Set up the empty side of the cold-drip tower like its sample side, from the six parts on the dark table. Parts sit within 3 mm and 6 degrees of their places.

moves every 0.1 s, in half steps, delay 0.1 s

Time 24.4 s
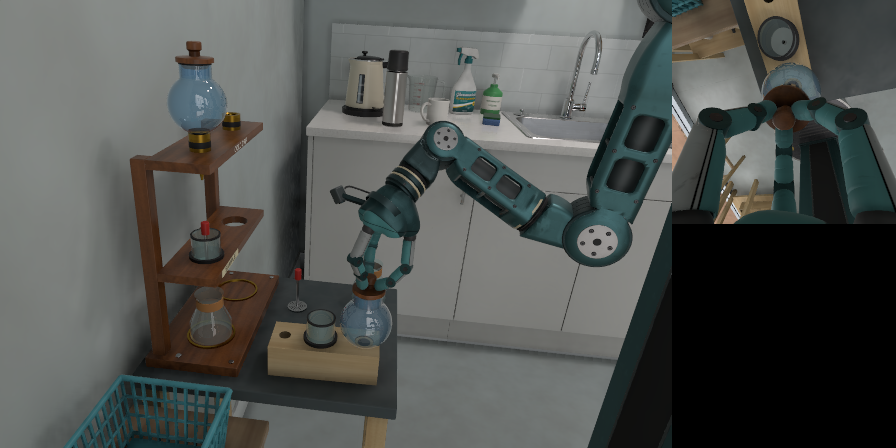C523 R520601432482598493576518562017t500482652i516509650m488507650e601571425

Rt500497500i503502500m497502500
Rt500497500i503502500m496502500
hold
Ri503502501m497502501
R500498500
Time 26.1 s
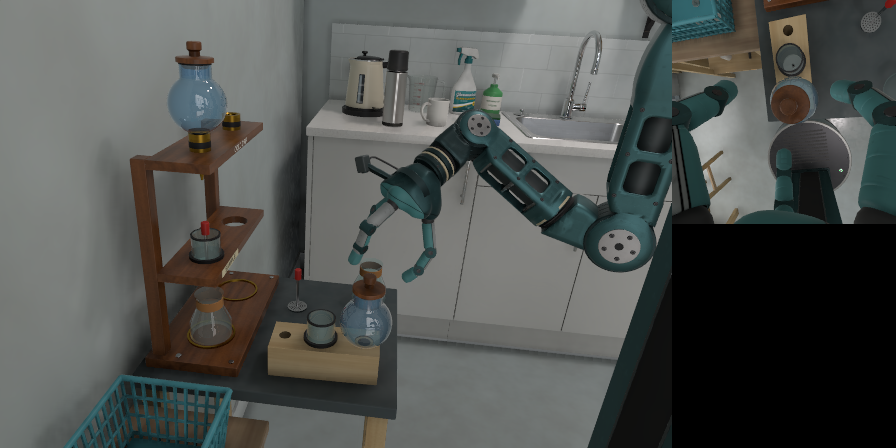C523 R522590432456590494559534574100t500442653i550529653m450529652e611572421

R522514502512484519500
R529522501513482516500
R538534502513480512500
R545544504514480507500
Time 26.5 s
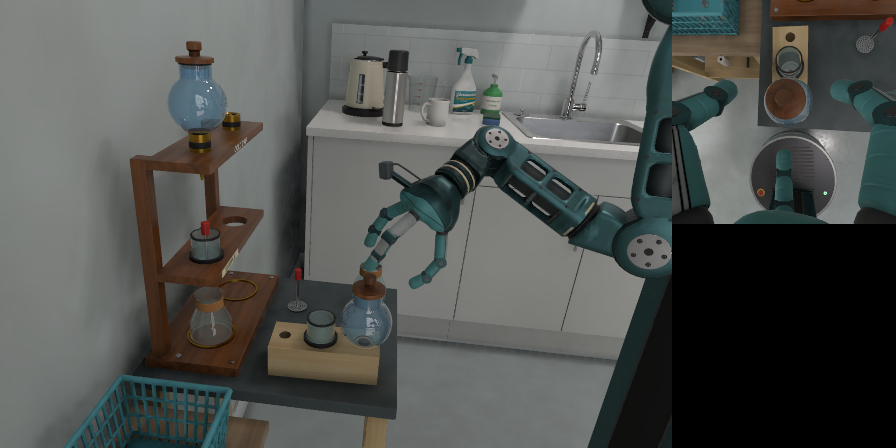C523 R528594432446584496545533583100t500442653i550529653m450529652e620571415

R542542502510484504500
R531534503507488501500
R516520502504492500500
hold
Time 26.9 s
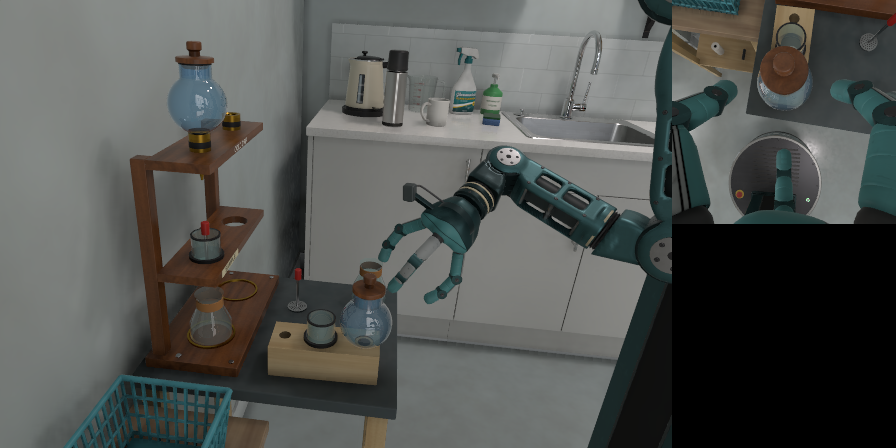C523 R534601433444583496536529589100t500442653i550529653m450529652e623569410

hold
R500500500
R498502501
R487518499
R473538498501502502500
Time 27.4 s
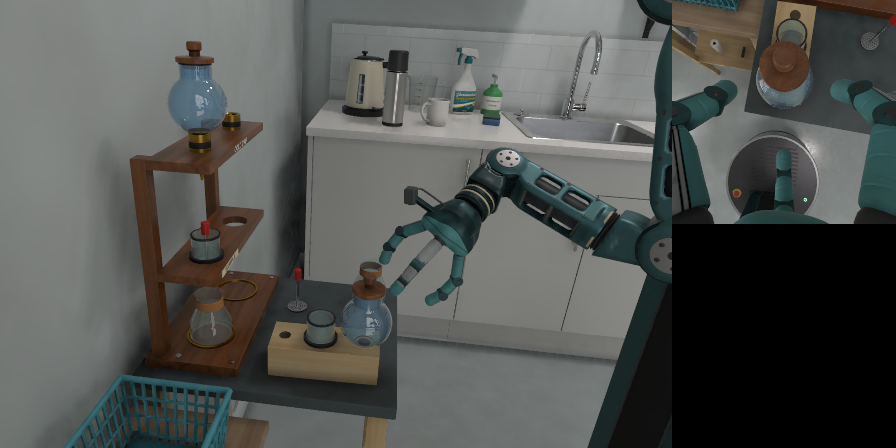C523 R534601433444583496535529589100t500442653i550529653m450529652e623570411

R461558499
R456566498
R458558498501500502500
R469546497
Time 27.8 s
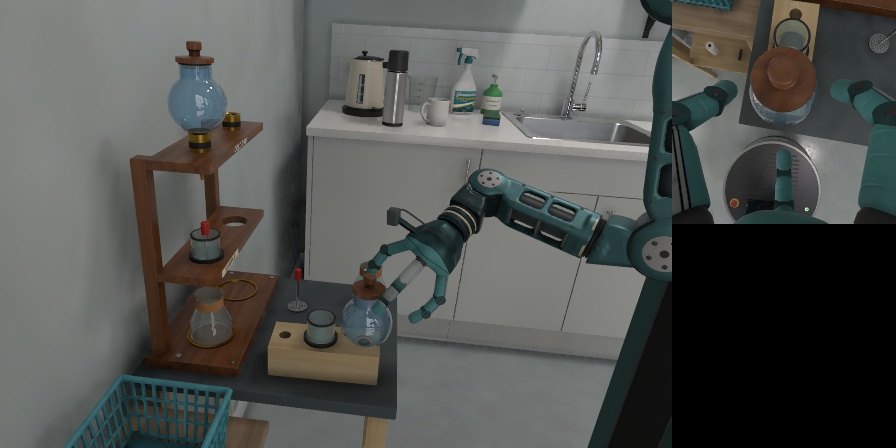C523 R526613432444583496536528589100t500442653i551529653m450529652e620571415

R476534499
R480528499
R488516498
R496506500
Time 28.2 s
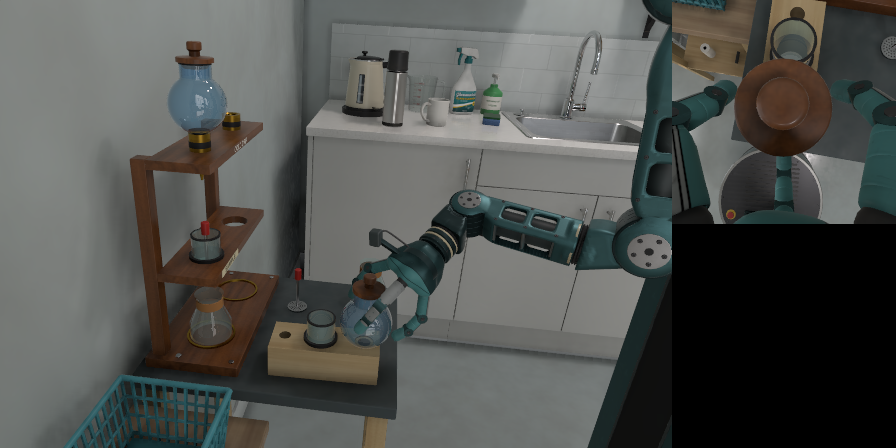C523 R521620432443582497536528589100t500442653i550529653m450529652e617571417

hold
Rt500503500i498499500m503499500
Rt500505500i497498500m504497500
Rt500505500
Rt500504500i496498500m504497500
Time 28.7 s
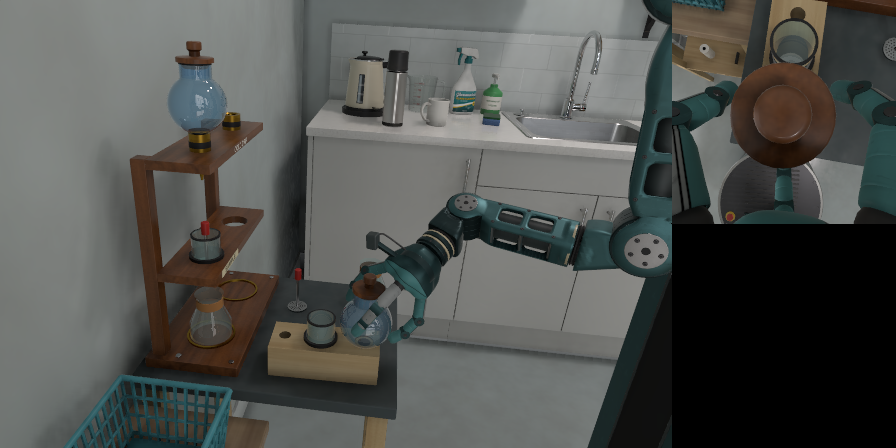C523 R520620432443582497536528589094t500445653i549528653m452528652e617571417

Rt500504500i496498500m504497500
Rt500504500i496498500m504497500
Rt500505500i496498500m504497500
Rt500499500i500500499m504497500
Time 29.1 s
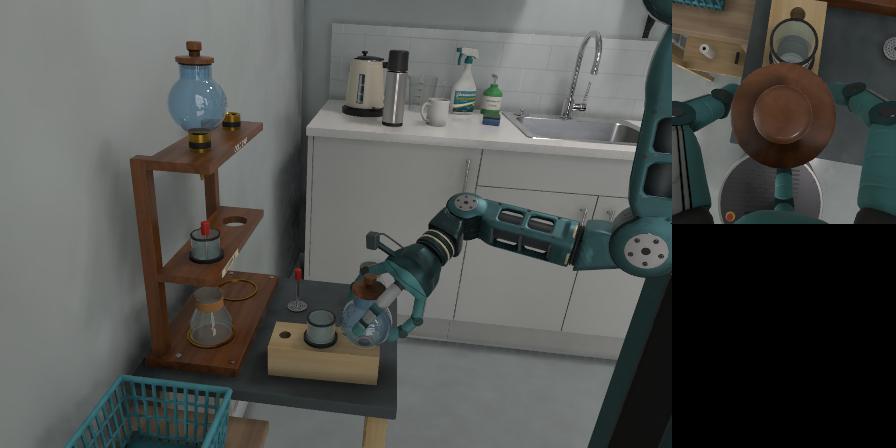C523 R520620432443582497536528589085t500450653i545526653m457525652e617571417

Rt500503499i495497499m505497499
Rt500510499i487492498m513493498
Rt500518497i479488496m520488496
Rt500518497i478487496m522487495
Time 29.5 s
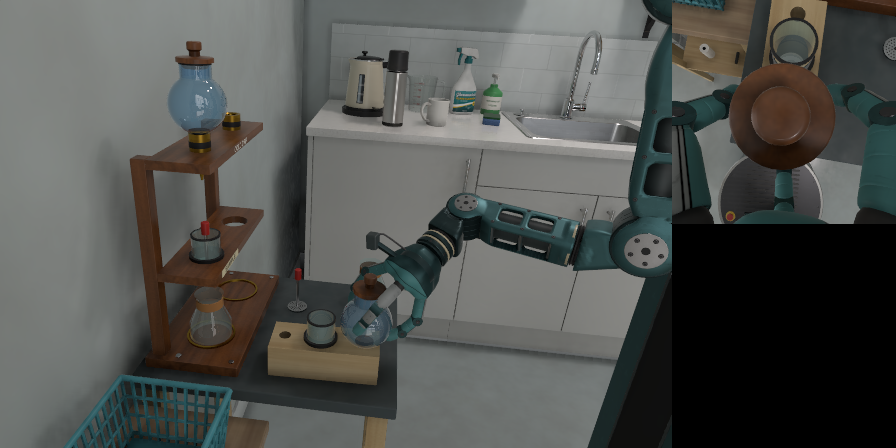C523 R520621432443582497536528589082t500451652i543525652m458524652e617571417

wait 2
R500498500
R500488500
R500476500
R500464500
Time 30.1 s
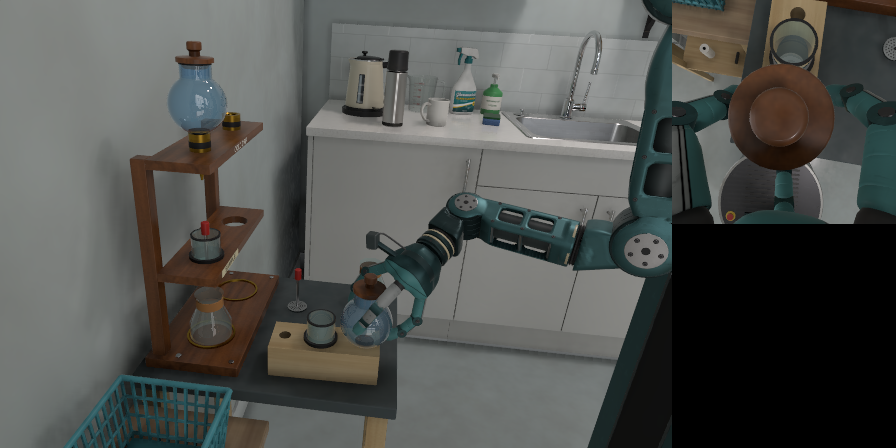C523 R520619432443582497536528589081t500451652i543525652m459524652e617571417

R502458499
R502460499
R500470500
R500482500
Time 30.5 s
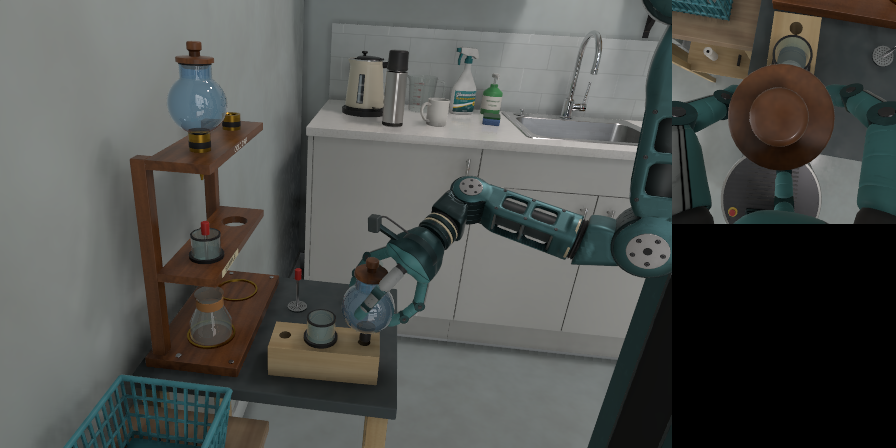C523 R521611432443582497536528589081t500451652i543525652m459524652e617571417

hold
hold
R500500500
R498496501
R489480509500502500500
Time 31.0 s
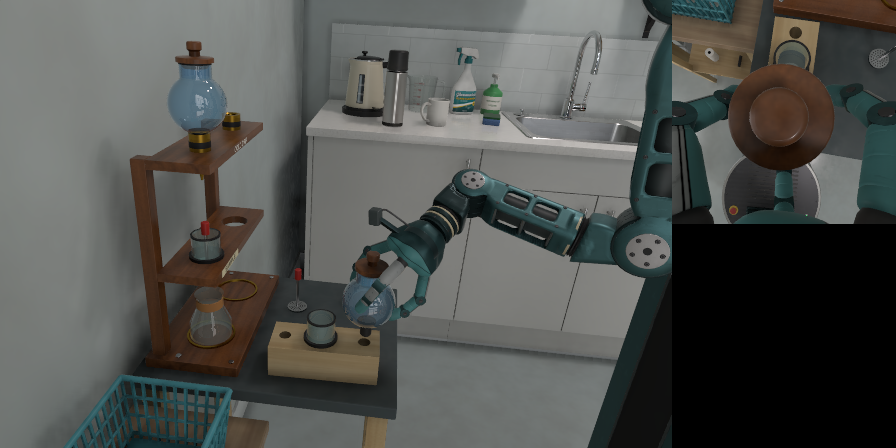C523 R521610432443582497536528589081t500451652i543525652m459524652e617571417

R477460518500504500500
R464440529500506500500
R456424535500508500500
R453412538500510500500i480487496m521487495
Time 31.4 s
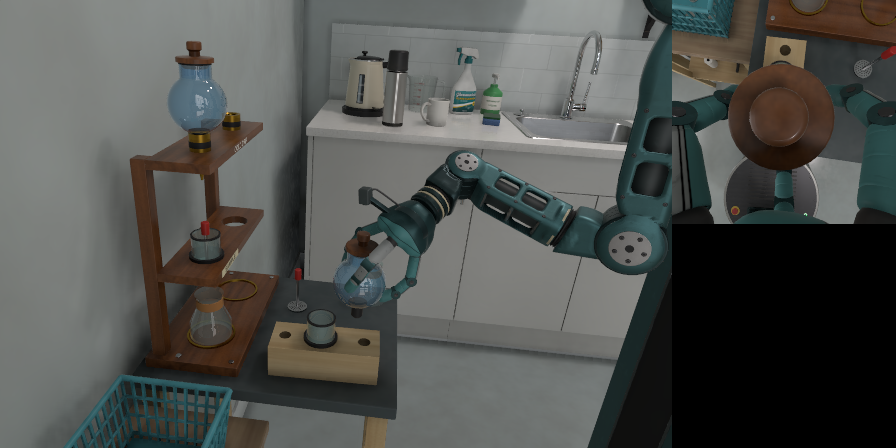C523 R514599437443582499539528587081t500451652i543525652m459524652e609572422

R452406537500510500500i480487496m521487495
R455402533500512500500i480487496m521487495
R458398530500512500500i480487496m521486495
R463396526501514502500i480487496m520486495
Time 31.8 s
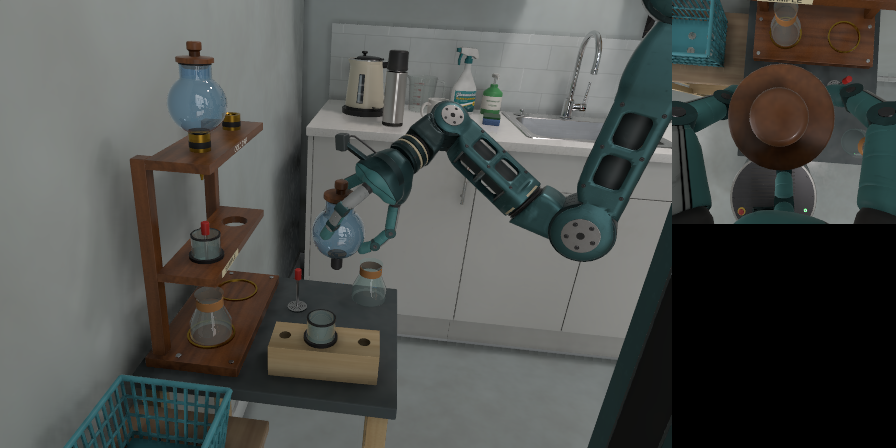C523 R505579444444583503546528584081t500451652i543525652m459524652e595570430

R468392522501516502500i480487496m520486495
R467392520500518500500i480487496m520486495
R464396523500520500500i480487496m520486495
R455404533500518500500i480487496m520486495
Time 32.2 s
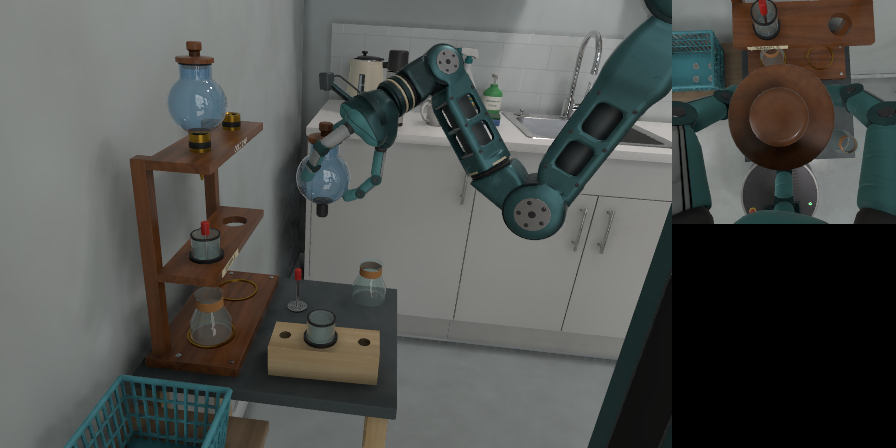C523 R497557449444582511557528577081t500451652i543525652m459524652e578565438

R446412541498516501500i480487496m520486495
R437420551500514500500i480487496m520486495
R434428555501512502500i480487496m520486495
R431434558501512502500i480487496m520486495
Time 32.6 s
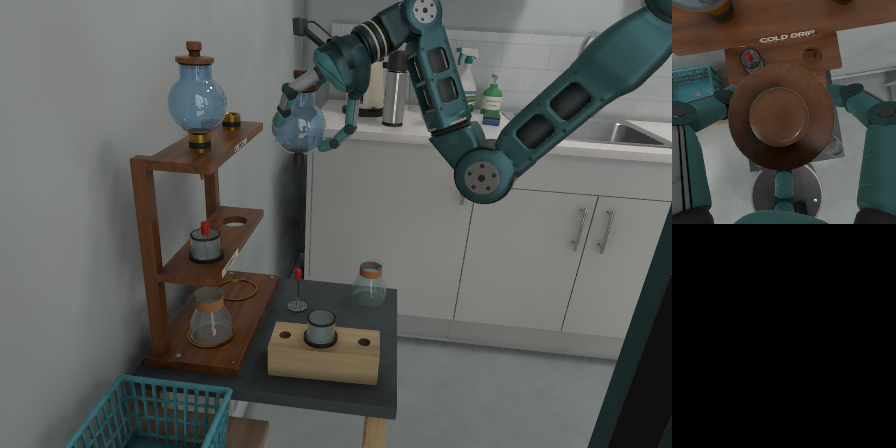C523 R485540459446582516564529571081t500451652i543525652m459524652e560553446

R428438561501510502500i480487496m520486495
R427442564501510502500i480487496m520486495
R425446565501510502500i480487496m520486495
R424452567501510502500i480487496m520486495
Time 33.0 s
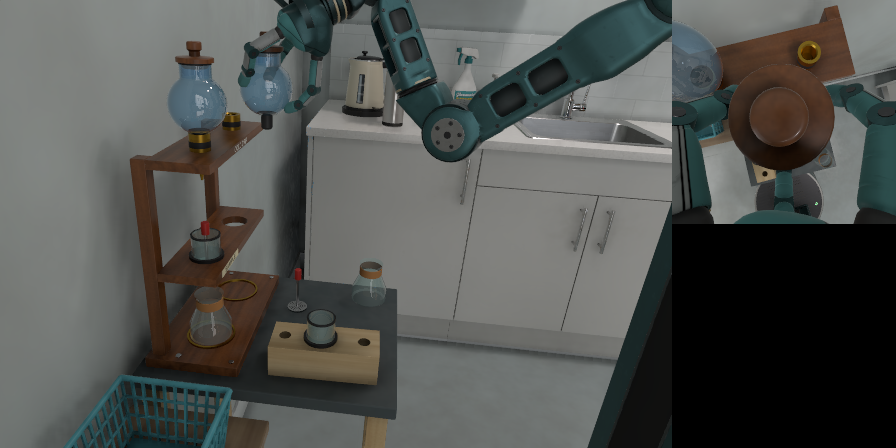C523 R469528472447582520569529566081t500451652i543525652m459524652e548538454

R426460567501510502500i480487496m520486495
R436478556501510502500i480486496m520486495
R451494544501510502500i480486496m520486495
R469514525501508502500i481486496m520486495
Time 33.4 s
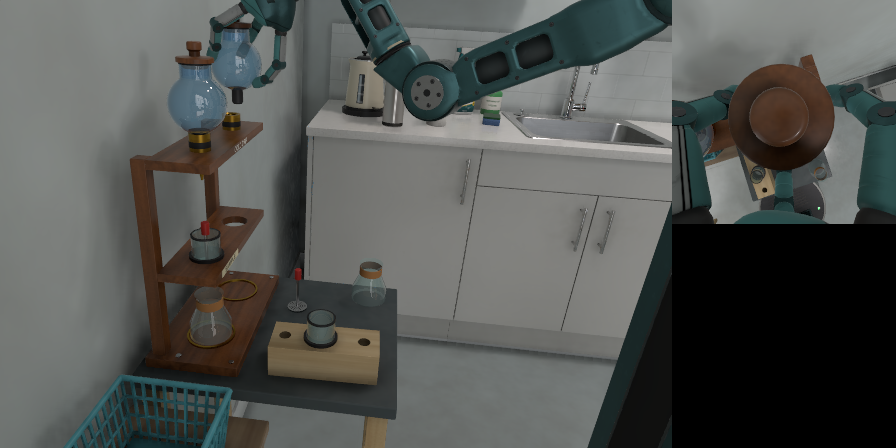C523 R456523484449583523574529561081t500451652i543525652m459524652e541525458

R487526512i481486496m520485495
R498524501i481486496m520485495
Ri481486496m520485495
Ri481486496m520485495
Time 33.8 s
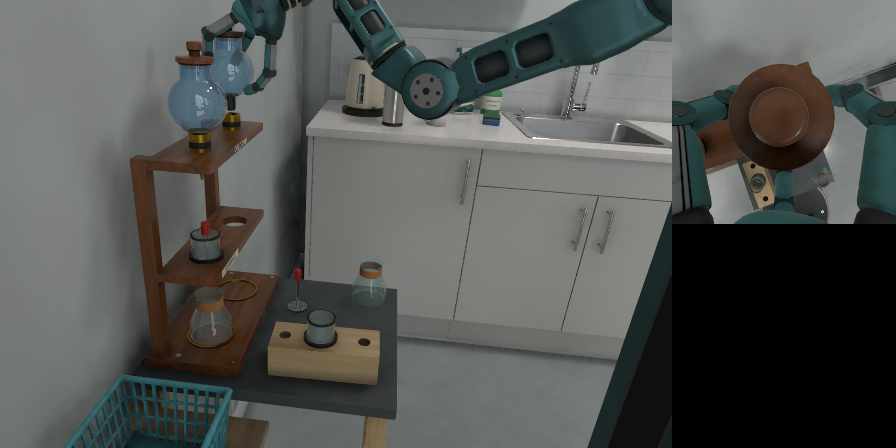C523 R454527486448582524575529559081t500451652i543525652m459524652e542527458

Ri481486496m520485495
R500502500i481486496m520485495
R500508500500502500500i481486496m520485495
R502518499i481486496m520485495
R501522497i481486496m520485495
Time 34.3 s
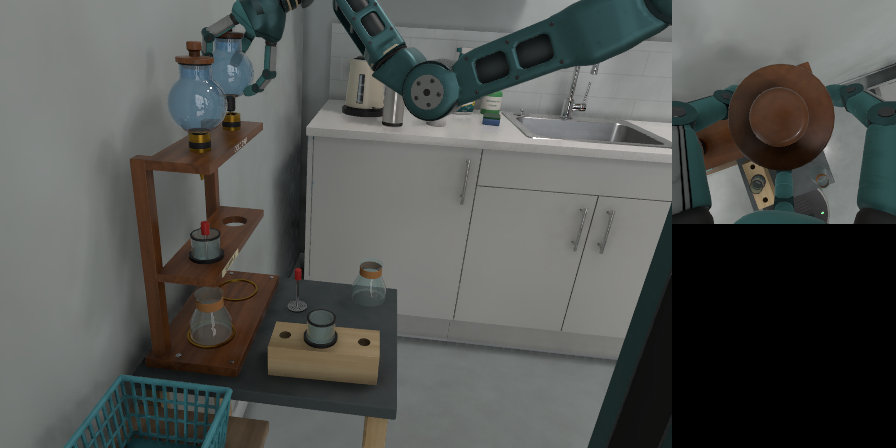C523 R454528486449582525575529559081t500451652i543525652m459524652e542528458

R500524500i481486496m520485495
R500524500i481486496m520485495
R502524499i481486496m520485495
R502514499i481486496m520485495
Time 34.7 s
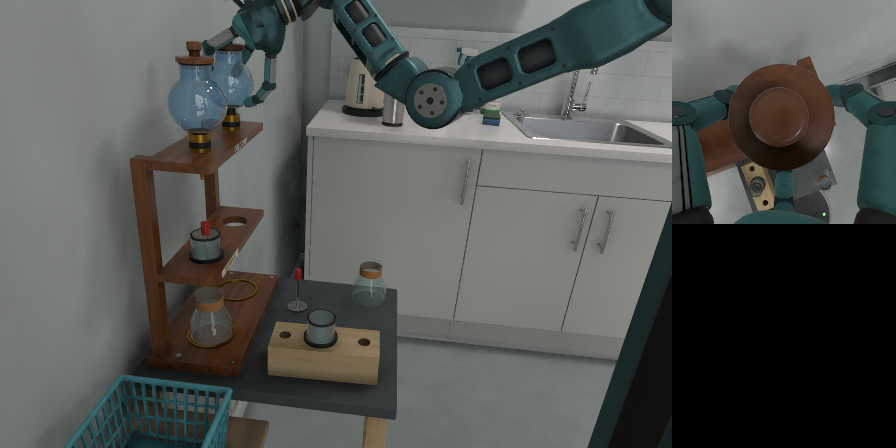C523 R454533486449582525575529559081t500451652i543525652m459524652e544531457

Ri481486496m520485495
Ri481486496m519485495
Ri481486496m519485495
R500502500t500513498i486489498m515488497
Rt500505500i495496500m505496500
Rt500499500i501500500m499500500
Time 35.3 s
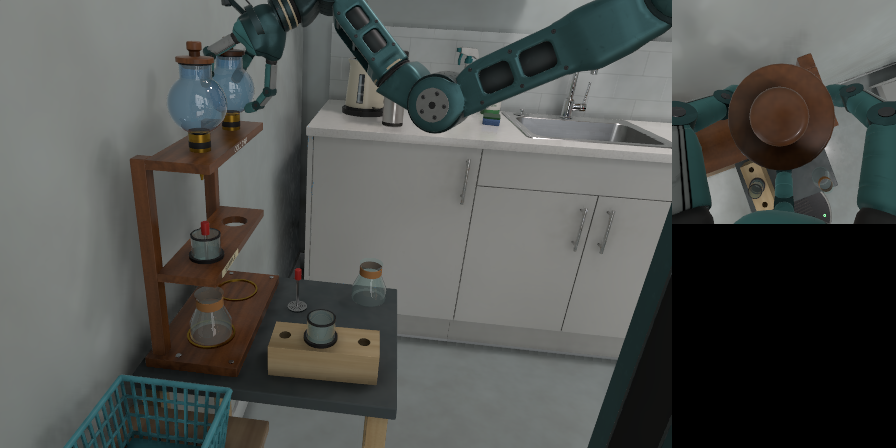C523 R454534485448582525575530559084t500450653i544525653m458524653e544532457

Rt500499500m499501500
Rt500498500i501501500m499501500
Rt500498500i502501500m498501500
Rt500495500i505503500m495503500
Rt500495500m494503500
Ri503502500
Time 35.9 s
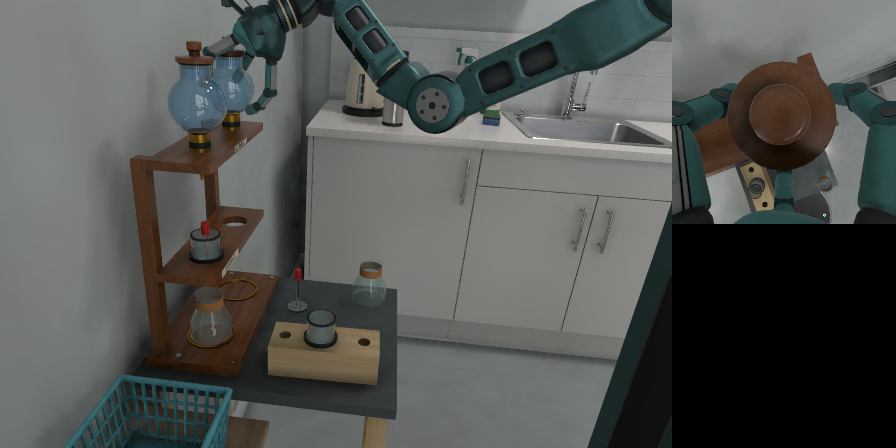C523 R454535486449582525575529559092t500445653i548527653m454527653e544532457

Rt500499500
R502496499
R509484494
R520466490
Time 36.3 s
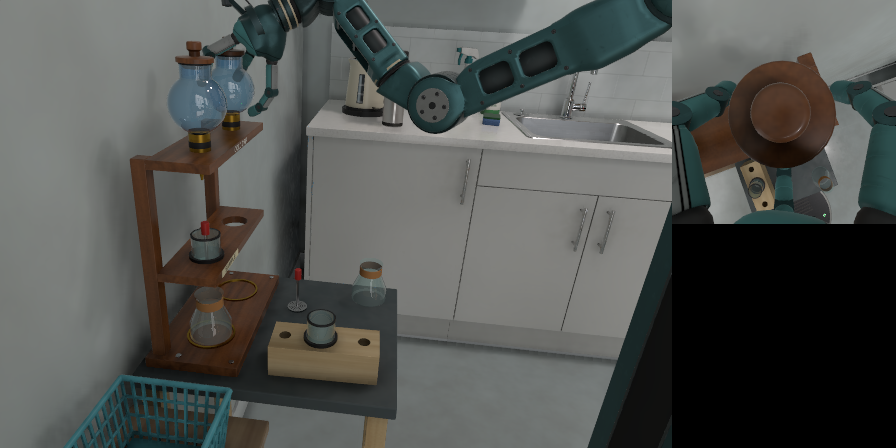C523 R455534485449582525575529559097t500443653i549528653m451528652e544532457

R532448483
R540438482t500503500i498499500m502499500
R544442480501498502500t500509500i493496500m507496500
R544456480499496503500t500512500i490494500m510494500
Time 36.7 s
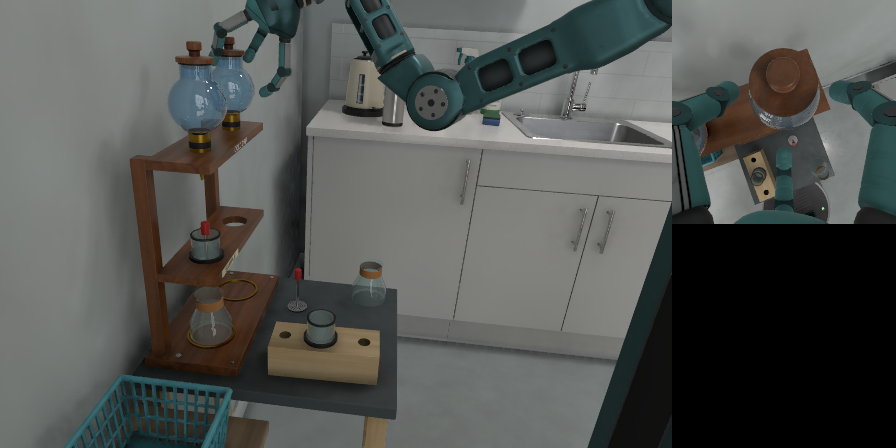C523 R463522482448581525575530559092t500447653i547527653m453527652e544530457

R543492483491496504500t500512500i490494500m510494500
R542528487484498504500t500512500i490494500m510494500
R545564493482502503500t500512500i490494500m510494500
R546586497484504502500t500512500i489494500m510494500
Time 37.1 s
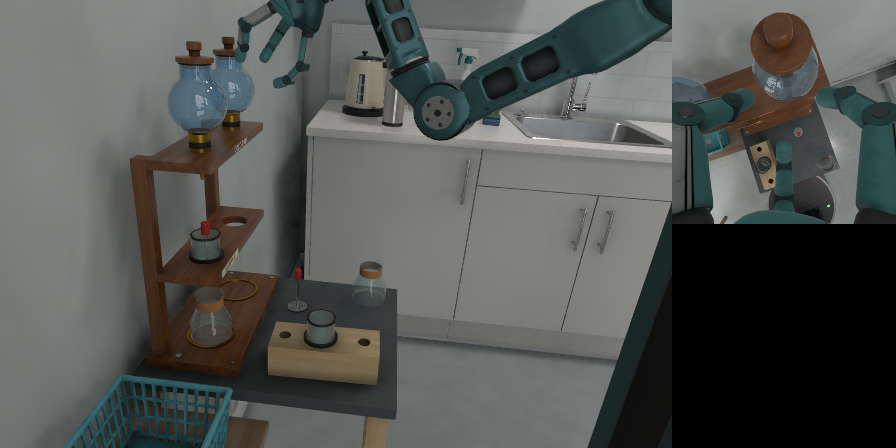C523 R472526478445582517573537557062t500463653i535520653m465520653e550538458

R545598499485506500500t500512500i489494500m511494500
R542602498487506499500t500512500i489494500m511494500
R541602501488506498500t500506500i491495500m509495500
R541604501490506497500t500504500i495497500m505497500
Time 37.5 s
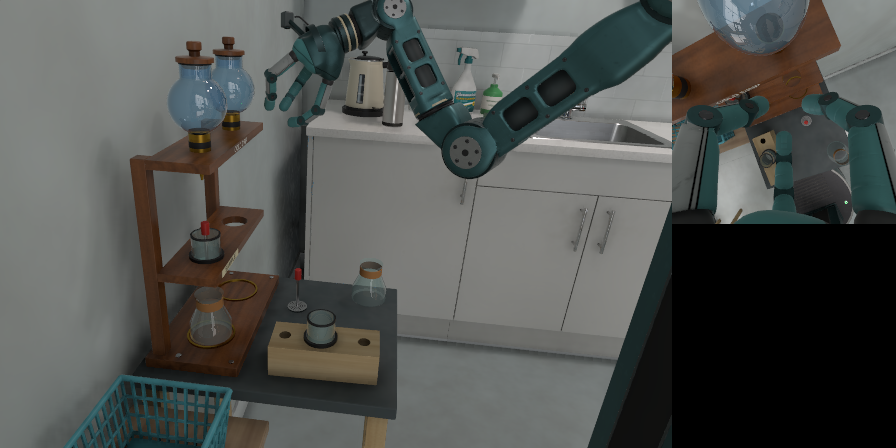C523 R481547478446583512575542550034t500477653i522513653m478513653e564552453

R539604501491504499500t500503499i497498499m503499499
R537604500491504499500t500508497i492496496m507496496
R535602501491504499500t500501500i499499500m501499500
R533594502493504499500t500498501
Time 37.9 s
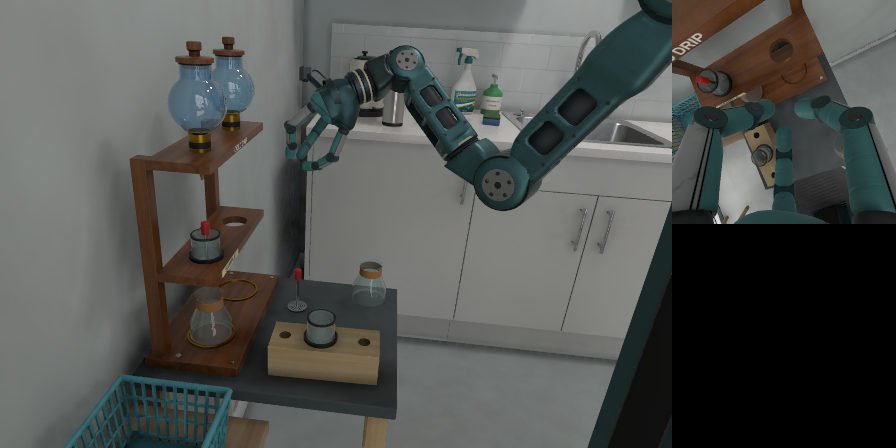C523 R488568478447584508577545545021t500482651i517510651m483510651e577562447

R527576502493504499500
R520554501
R511528500497502499500
hold
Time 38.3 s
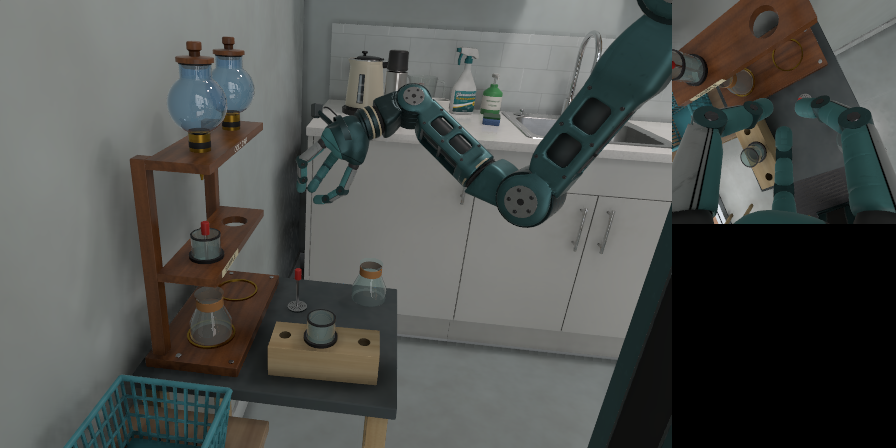C523 R493580479447585506578546542027t500478652i519511652m481511652e584565443

R500500500
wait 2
R500508500e500508500
R500522500e500522500
R500538500e500536500
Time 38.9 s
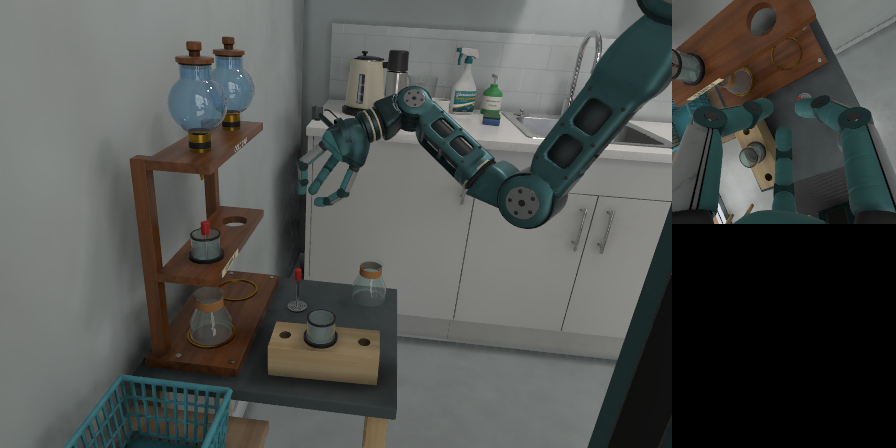C523 R493582479447585506579546542027t500478652i519511652m481511652e583567443

R500550500e501544497
R500554500e503546497
R500550500e501544497
R500542500e500542500
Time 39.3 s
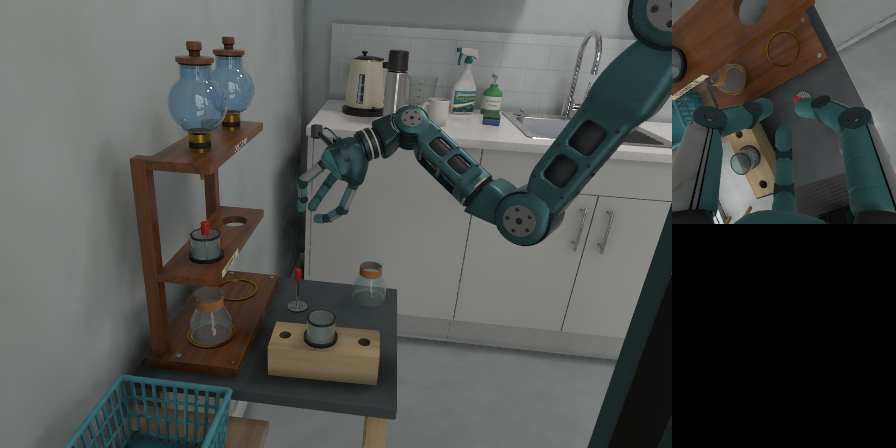C523 R493592479447585506579546541027t500478652i519511652m481511652e584576443

R500538500e500542500
R500538500e500542500
R500540500e500542500
R500542500e500542500
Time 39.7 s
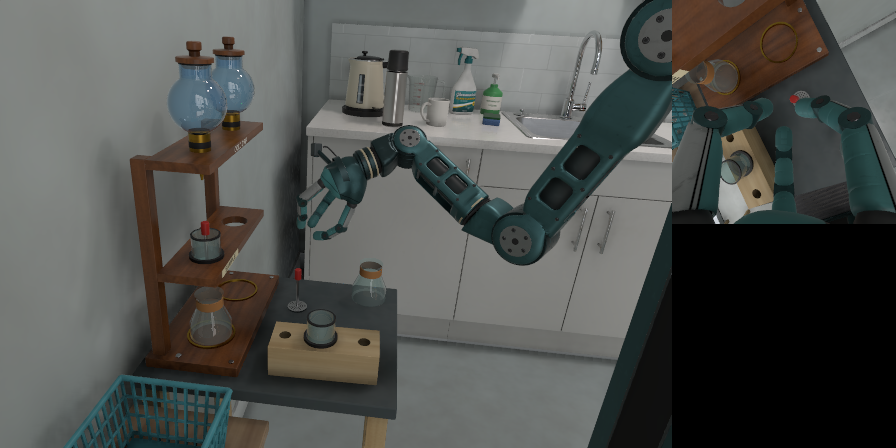C523 R493600479447585506579546541027t500478652i519511652m481511652e584585443

R500536500e498542501
R500524500e497534503
hold
hold
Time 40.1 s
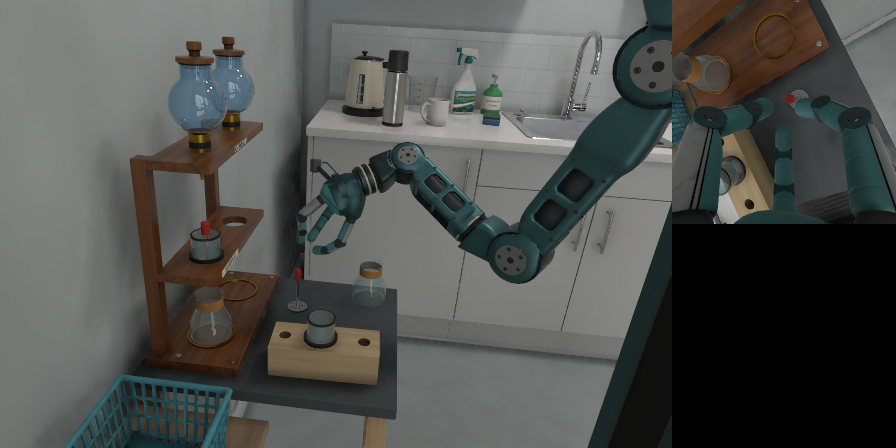C523 R493607479447585506579546541027t500478652i519511652m481511652e583592443

hold
hold
hold
R494510500499500492500
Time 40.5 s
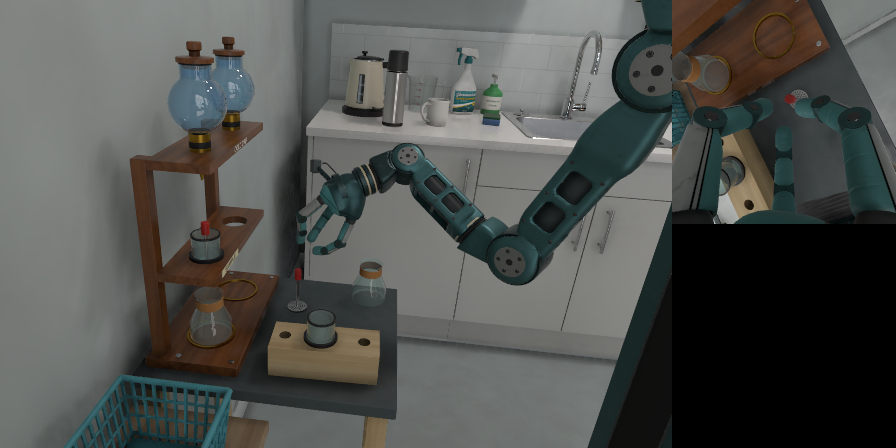C523 R493607479447585506579546542027t500478652i519511652m481511652e583591443

R486520502498500484500
R477528503497500475500
R475534502497500471500
R477532501498500473500
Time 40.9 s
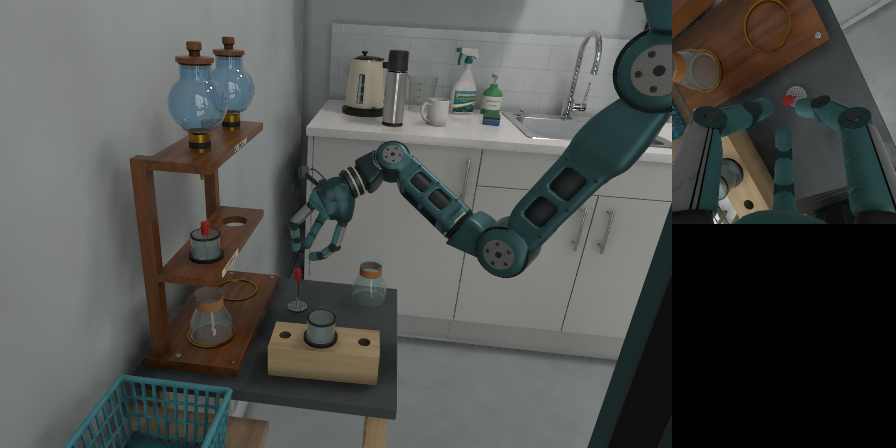C523 R489612479461592504585534541027t500478652i519511652m481511652e576588446

R481532501497500477500
R487538501498500486500
R494542500
R500538500501500497500
